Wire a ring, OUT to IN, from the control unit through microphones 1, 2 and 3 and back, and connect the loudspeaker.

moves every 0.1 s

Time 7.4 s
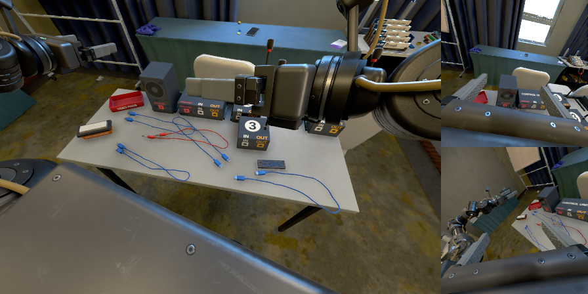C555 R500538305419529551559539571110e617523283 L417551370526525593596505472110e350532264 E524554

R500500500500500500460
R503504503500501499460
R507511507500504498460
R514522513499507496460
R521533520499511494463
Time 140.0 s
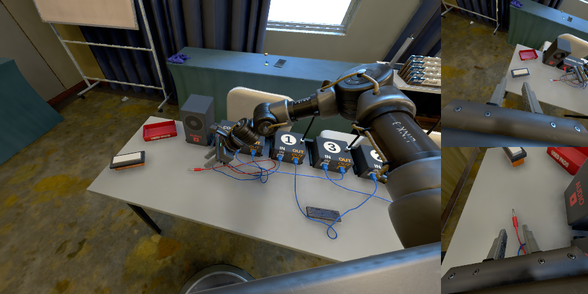C549 R486638352433574497495500600033e583552338 L374558308512567574599500485033e342546214 E491548

hold
R499501500
R494505500
R488510499
R482517499
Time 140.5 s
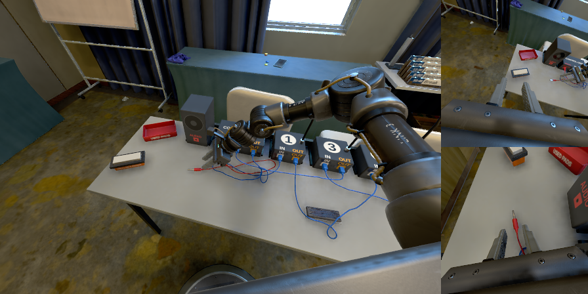C549 R482642352433574497496500600033e580554338 L374558308511567574599500485033e342546214 E491548

R479521498
R482520499
R488517499
R493512499
R497507500
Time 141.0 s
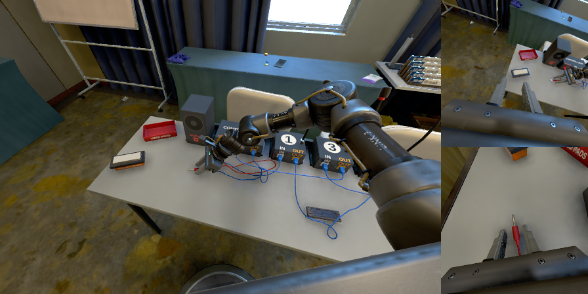C549 R475650351433574497496500600033e572562339 L374558308512567574599500485033e342546213 E491548

R499503500
hold
R500500500500500499467
hold
R500500500500500500500
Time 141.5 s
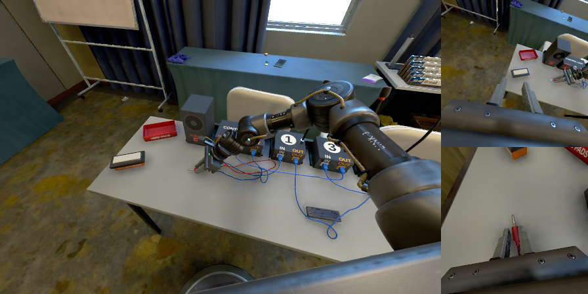C549 R475651352434575497496500600013e571563339 L374558308512567574599500485033e342546214 E491548

hold
hold
hold
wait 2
R500491500500502500500
R500482501500504500500
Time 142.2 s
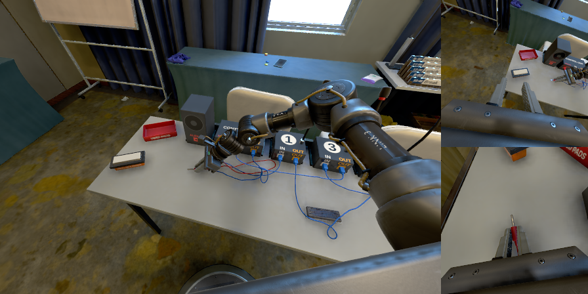C549 R475649352433575499498500600012e571562339 L374558307512567574599500485033e342546213 E491548

R500473502500508500500
R498470503500512500500
R497479505500515500500e500484501
R495491507500517500500e497493501
R495498508500519500500e494500501
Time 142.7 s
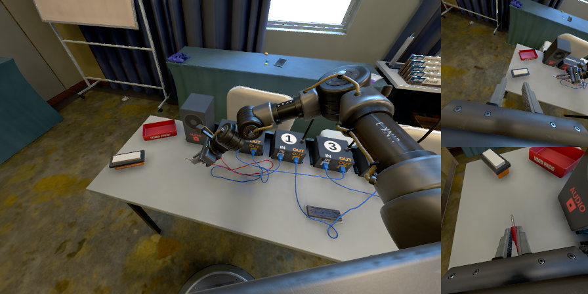C549 R473638354435575516524500597012e573554339 L374557308512567574599500485033e342546214 E491548

R495499508500519500500
R495500507500519500500
R495500507500519500500
R496500508500519500500
R496501508500519500500
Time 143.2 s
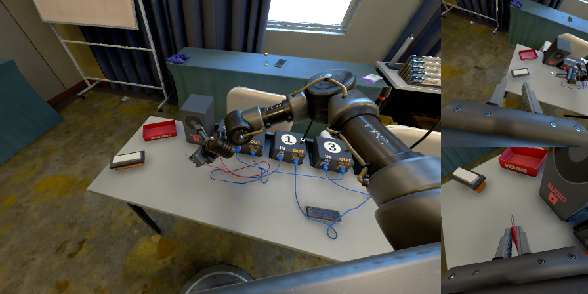C549 R471638359445575537556501583012e566556340 L374558308512567574599500485033e342546214 E491548

R496500507500519500500
R497500507500520500500
R497500507501519500500
R496500507501519499500
R496500506500519499500
